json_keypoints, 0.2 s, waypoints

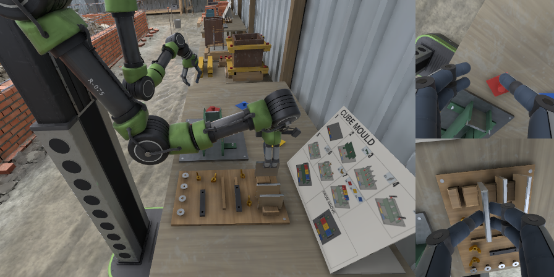R 553 -122 990, 1 -10 -99, 0 -99 10, 1, tips 0 -7 144, 12 11 146, -12 11 146. L 254 528 1013, 0 0 -100, 87 50 0, 39, tips 0 29 145, 12 -27 147, -12 -28 147. Base. Camera 390 -656 1500, -5 80 -60, 100 2 -6
{"right": {"points": [552.0, -110.0, 1109.6, 552.6, -111.5, 989.1, 552.6, -132.8, 991.3], "thumb": [0.0, -7.5, 144.4], "index": [11.5, 11.1, 146.3], "middle": [-11.5, 11.0, 146.1]}, "left": {"points": [254.0, 528.7, 1132.8, 279.7, 543.1, 1012.7, 228.4, 513.5, 1012.8], "thumb": [0.0, 28.8, 145.4], "index": [11.5, -27.5, 146.8], "middle": [-11.5, -27.6, 146.8]}, "base": [0.0, 0.0, 0.000]}

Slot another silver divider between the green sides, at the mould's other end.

{"right": {"points": [538.9, -95.7, 1112.9, 539.5, -97.9, 992.5, 539.5, -117.8, 994.5], "thumb": [0.0, 20.9, 125.7], "index": [11.5, -13.8, 133.5], "middle": [-11.5, -12.5, 133.6]}, "left": {"points": [253.9, 528.7, 1132.8, 279.6, 543.0, 1012.8, 228.3, 513.4, 1012.8], "thumb": [0.0, 29.3, 145.4], "index": [11.5, -27.4, 146.8], "middle": [-11.5, -27.5, 147.0]}, "base": [0.0, -0.1, 0.000]}
